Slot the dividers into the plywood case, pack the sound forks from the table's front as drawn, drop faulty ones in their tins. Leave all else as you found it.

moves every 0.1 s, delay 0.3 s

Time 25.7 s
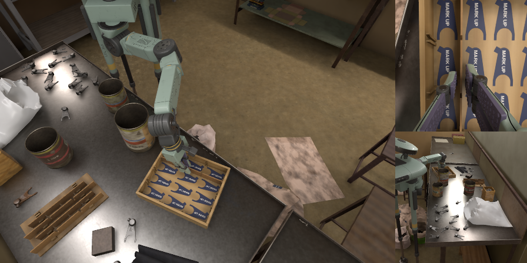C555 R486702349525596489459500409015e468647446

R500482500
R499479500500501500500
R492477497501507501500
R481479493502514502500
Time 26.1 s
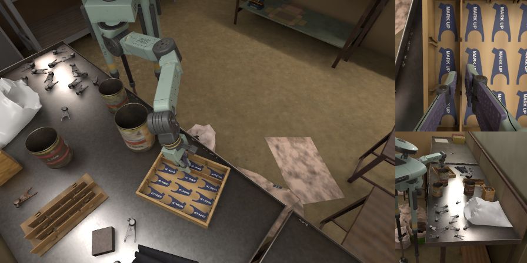C555 R486698349525596489459500409015e467645446

R465486488503521503500
R454494484503525503500
R448498482502527503500
R447498481502527503500
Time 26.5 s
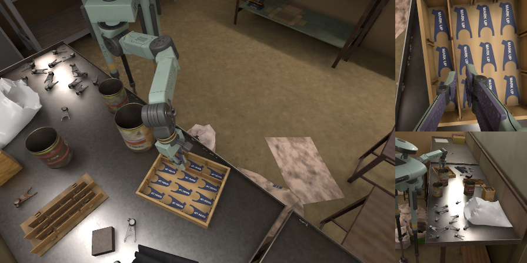C555 R480689347521597488447501415015e465642445

R447498481501527503500
R448499482501526503500
R449499483500526503500
R447498482499526503500
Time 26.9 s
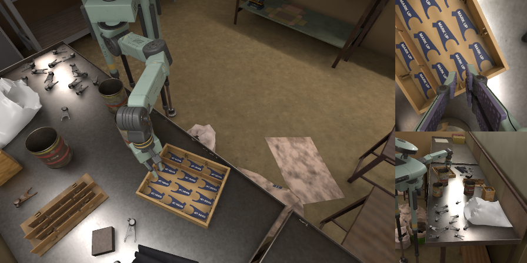C555 R457687340511598484418501443015e459642439

R447498482498527502500
R447498482497527502500
R448498481497527502500
R448499481496526501500
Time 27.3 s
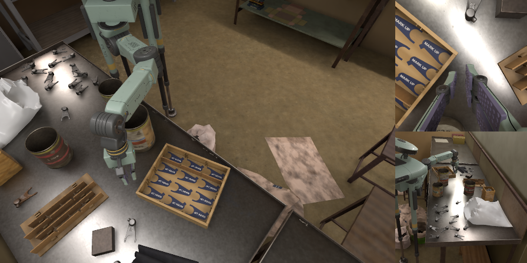C555 R435687332501598482402497479015e451644432

R448499482495526501500
R448498482494526501500
R448500482494526501500
R450503483494525501500
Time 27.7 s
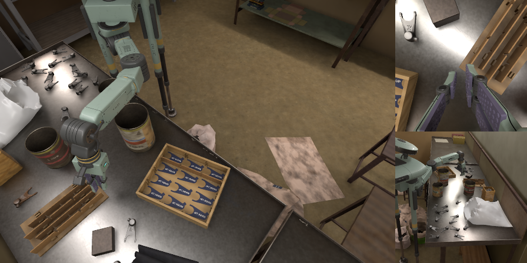C555 R409686323490597478403495525015e436646423

R458508485494522501500
R468510489494518500500
R480509493496511500500
R490505496498506500500
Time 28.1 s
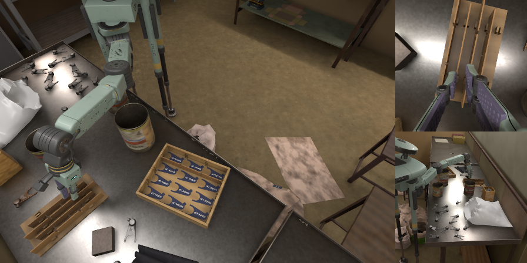C555 R388687317480595476419497558015e421649417

R497502498
hold
hold
R500500500
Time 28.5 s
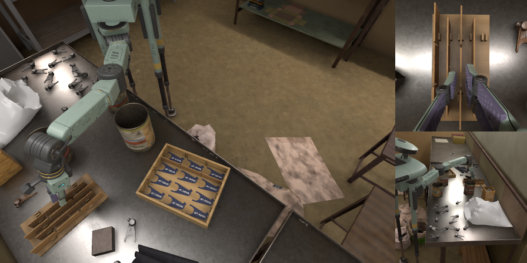C555 R382690315477594475426500567015e417651416

R500501500
R500505500
R501510500499500500500
R501515500
R501517500
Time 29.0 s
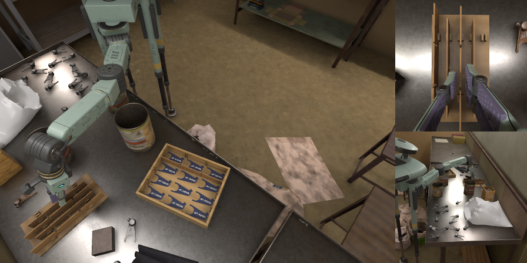C555 R382690314477594475426500567015e417651416

R500516500
R499515500
R500511500
R500507500
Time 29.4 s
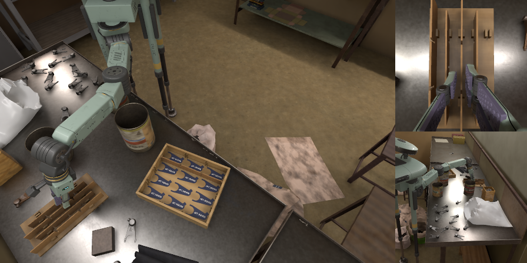C555 R383697314477594474426500567015e421654416

hold
hold
R501500500500500500485
hold
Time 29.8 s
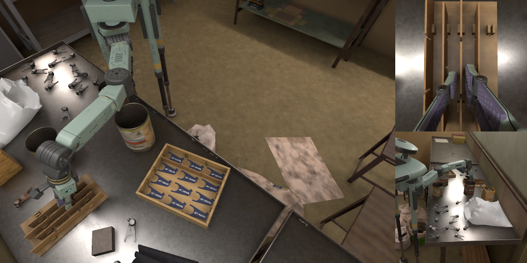C555 R382701314477594474426500567015e422657416

R500500500
hold
hold
hold
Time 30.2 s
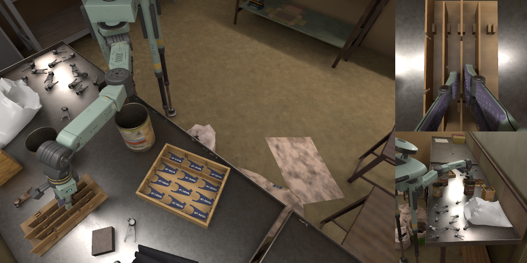C555 R383701314477594474426500567007e422657416

hold
hold
R500493500
R500485500
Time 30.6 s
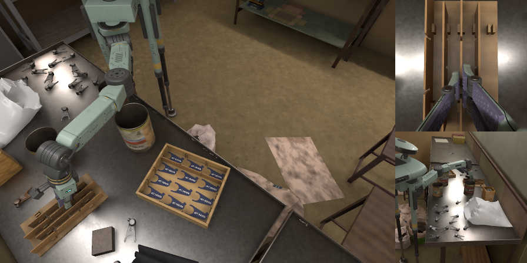C555 R383701314477594474426500567002e422657416

R500477500
R501474500500499500500
R507475502500493500500
R517479504500486500500
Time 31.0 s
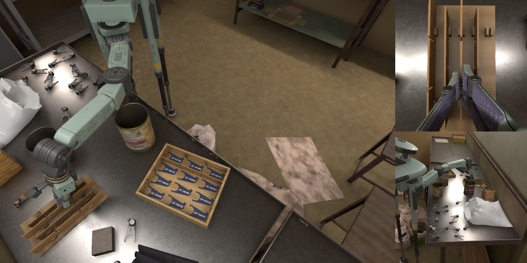C555 R383697314477594474426500567002e421655416

R532486507500479500500
R544493510500475501500
R550497511500473501500
R552499511500473500500
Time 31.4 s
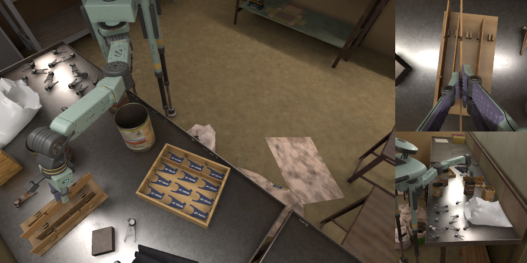C555 R388687315481594471417501556002e423650417

R551499512500473500500
R551499512500473500500
R551498512500473500500
R551499512500473500500
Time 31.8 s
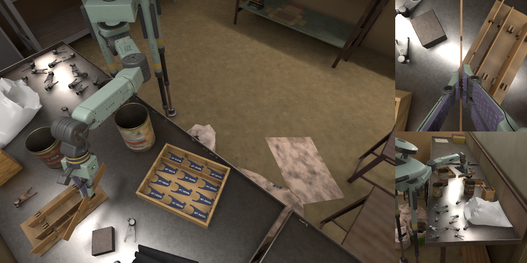C555 R409686320493594465402500519002e440646425

R549499512500474500500
R551499512500473499500
R549499512500474499500
R551499512499473499500
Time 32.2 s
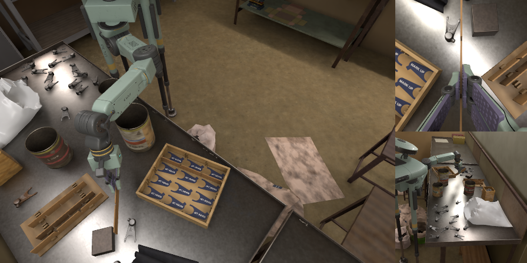C555 R431685325507593465402500479002e450643432

R550499512499473500500
R550499512500473500500
R549501512500473499500
R545504511500475499500
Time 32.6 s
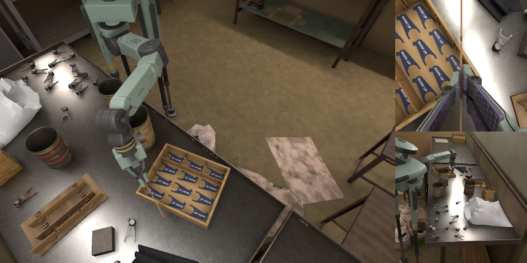C555 R453685330521593470418500442002e455640437

R537509510500479499500
R529511507500483499500
R517509504500490499500
R508505502500495500500
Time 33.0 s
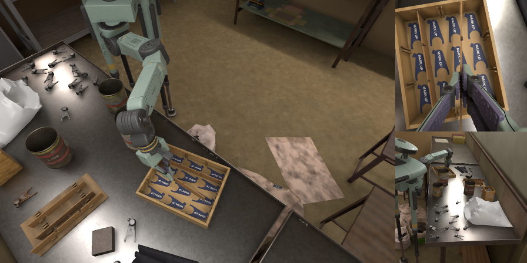C555 R474686335531593480447500415002e456640437

R503502501500498500500
hold
hold
R499505500
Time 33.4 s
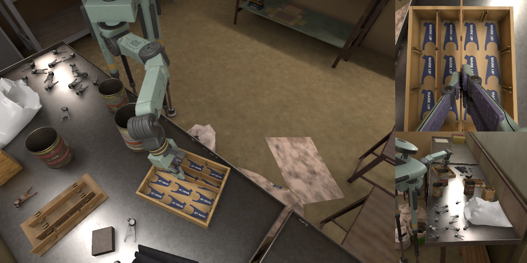C555 R481689337534593485459500409002e456643436

R498509500
R497509501
R496506502
R498505501
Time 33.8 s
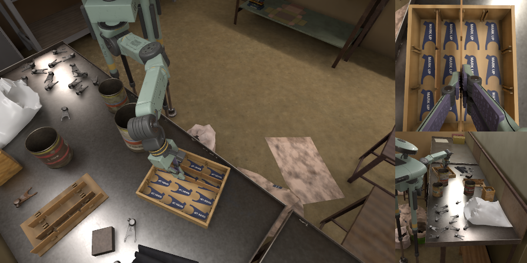C555 R480690337534593485459500409002e456643436

R500507500
R501510499501500502500
R501512499501500503500
R501512499
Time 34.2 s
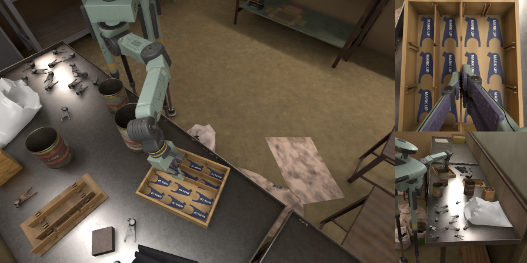C555 R479693337534593485459500409002e457644437

R501512500500500501500
R501512500
R500511500
R500508500
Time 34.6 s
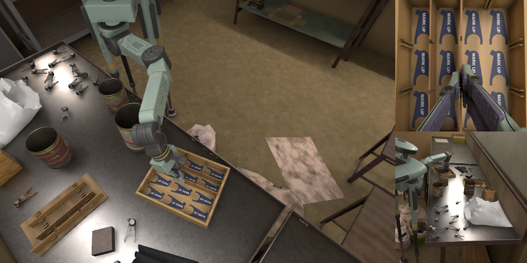C555 R480698337532594486459500409002e457647436

R500504500
R500504500
hold
hold
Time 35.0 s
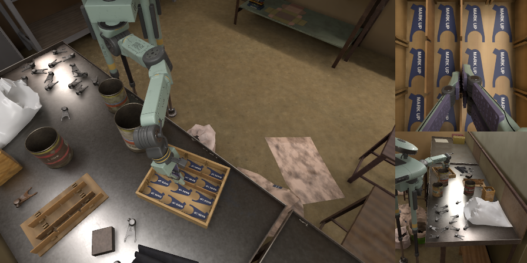C555 R480702337531594485459499409002e458648436

R500502500501500500510
R500501500501500500509
R500500500
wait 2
R500499500
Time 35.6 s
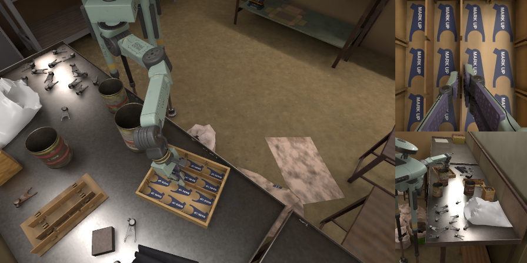C555 R480702337531594486459500409012e458649436

R500494500
R500488500
R500481500
R499477500500501500500
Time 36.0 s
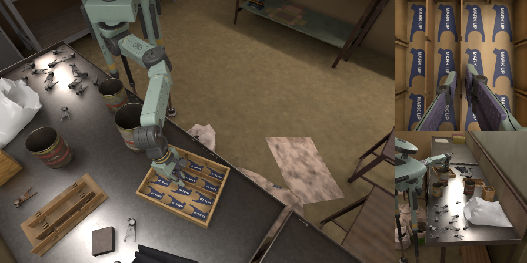C555 R480701337531594486459500409015e458648436

R491476497502509502500
R480479493504518503500
R466486488504526504500
R453493484504531505500
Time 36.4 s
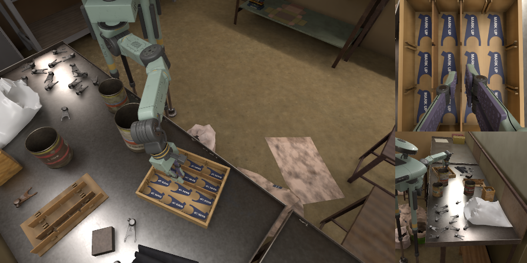C555 R479693337531594486457500410015e456645436

R447498482504533504500
R446499482502534504500
R448498482500534504500
R448497482499533504500
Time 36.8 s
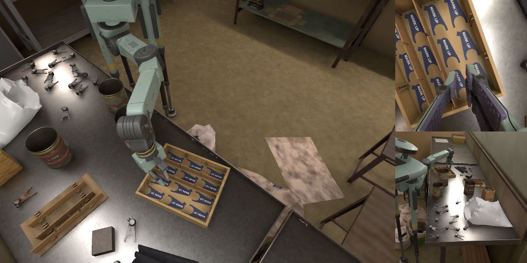C555 R463688331518597482425502434015e451644432

R445498482498534503500
R446499482497534503500
R448498482495534502500
R448498482494533502500
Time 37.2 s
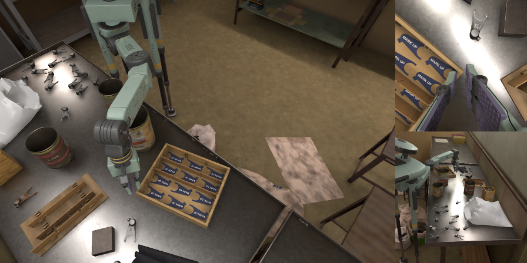C555 R440687324502597477402497479015e444645427

R448499482493533502500
R448502482492533501500
R457507485491528501500
R467511489492522501500
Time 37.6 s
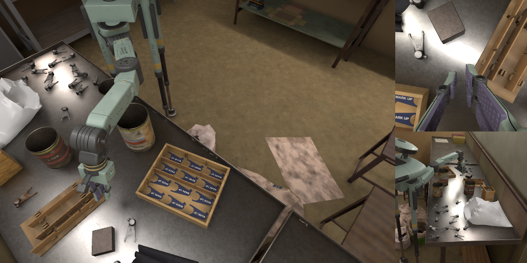C555 R416686316486595473405494530015e433648421

R481509493495514500500
R490505496497507500500
R497503498498503500500
R500501499
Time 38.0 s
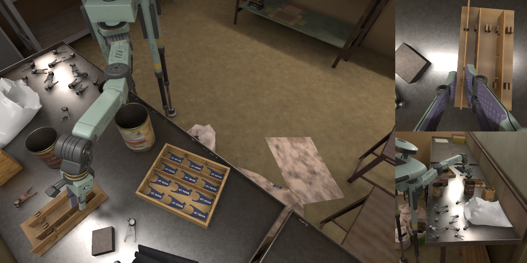C555 R399689311474592471423499564015e423651417

R500500500
hold
hold
hold
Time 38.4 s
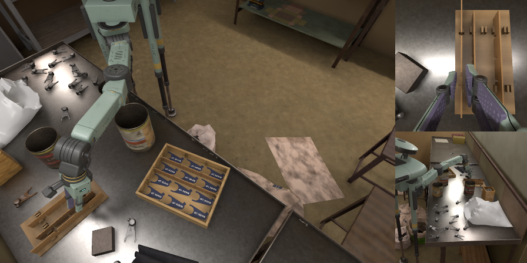C555 R397690310473591470426500568015e422653417

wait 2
Re499495500
Re499492501
Re499491501
Re498491501
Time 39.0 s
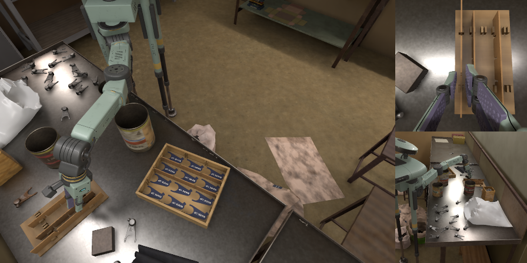C555 R397690310473591470426500567015e422653417

Re497491501
Re497490501
hold
Re497494500
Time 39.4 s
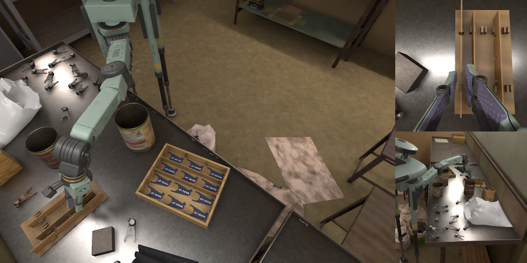C555 R397690310473591470426500567015e422649417

hold
hold
hold
hold
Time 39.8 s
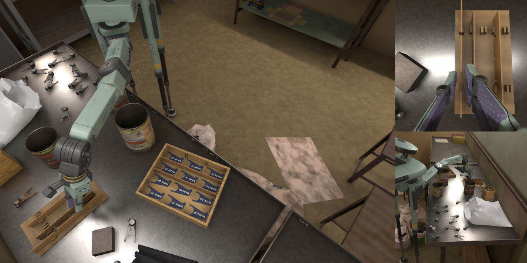C555 R397690310473591470426500567015e421646418

R500505500
R500510500501500501500
R500514500
R500516500500500500500
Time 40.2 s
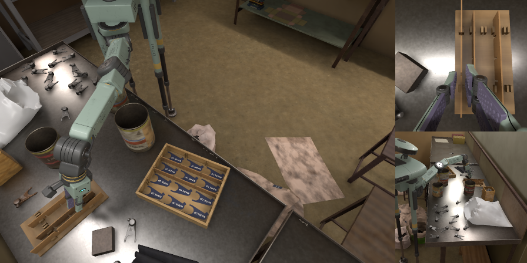C555 R397691310473591470426500567015e421646418

R500516501
R500514500
R500511500
R500507500
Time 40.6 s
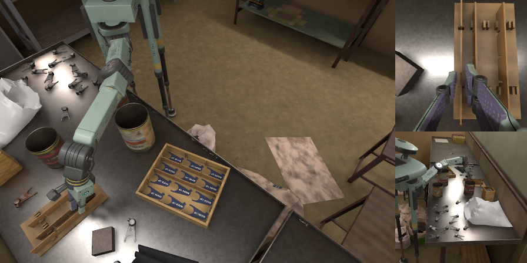C555 R397697310472591470426500567015e422647418

hold
hold
R500500500500500500485
hold
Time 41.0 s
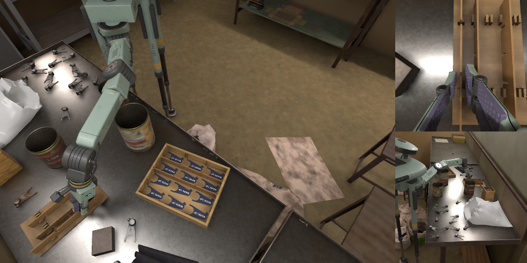C555 R397701310472591470426500567015e424649418

hold
hold
hold
hold
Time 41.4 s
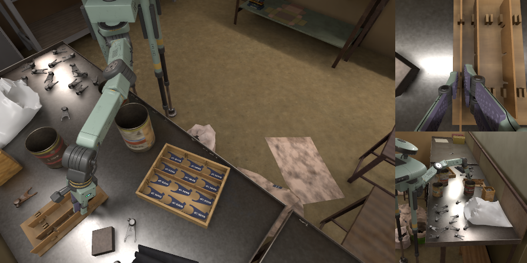C555 R397701310472591470426500567006e424649418

hold
hold
R500493500
R500485500
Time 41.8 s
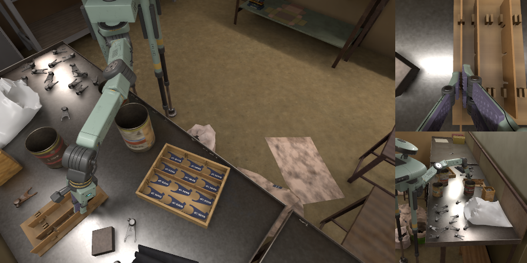C555 R397701310472591470426500567002e424649418

R500477500
R501474500500498500500
R509473502500489500500
R519477505500479500500
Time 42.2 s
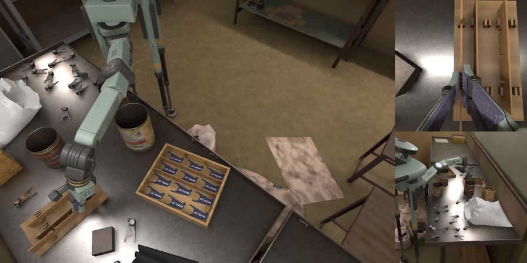C555 R397697310472591470426500567002e423648418

R535487509499470500500
R547495512499464501500e540476524
R553498513500462501500e536488523
R554498513500461501500e530496517
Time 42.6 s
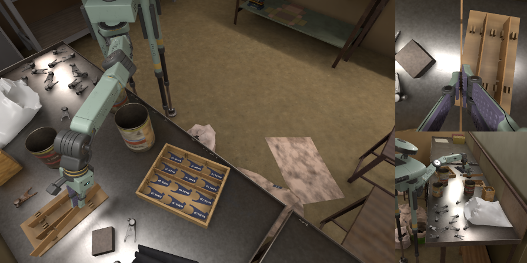C555 R403686311480591464413500549002e426640421

R552498514500462500500e525503513
R552498514499461499500e521508508
R554498514499460499500e515510505
R553499514500461500500e505505501
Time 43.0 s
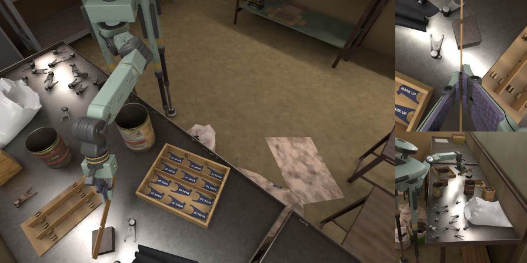C555 R426685317501591458400499495002e441633431

R553501514500461500500
R549503513500462499500
R541508512500467498500
R531512509500474499500
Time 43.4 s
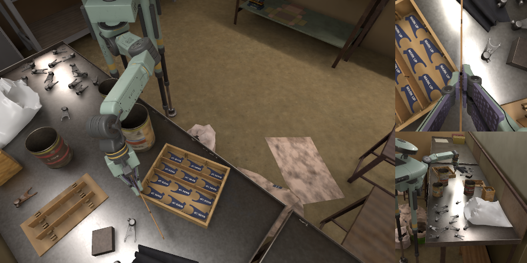C555 R450684323525590465420499440002e448636433

R519509505500483499500
R510505503500490499500
R503503502
hold
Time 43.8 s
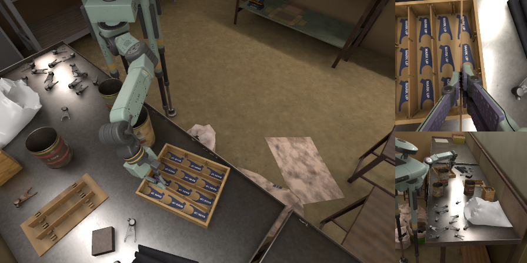C555 R466688327539590480454500411002e445639430

hold
hold
R499504499
R499509499
R497509500
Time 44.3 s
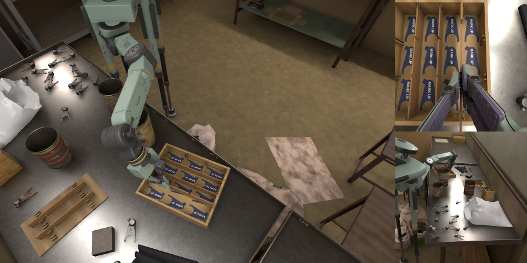C555 R468689328541590482459500409002e444640429

R497506502
R497505502
R499507500500500501500
R501510499501500502500
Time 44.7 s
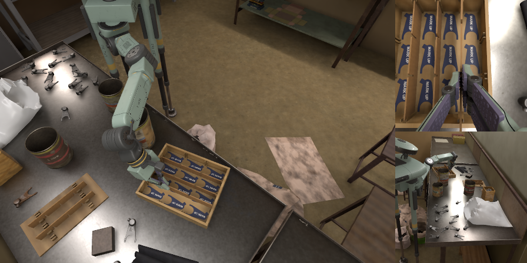C555 R467692328540590482459500409002e445641429

R502511499501500503500
R501511500
R500512500500500501500
R500512500
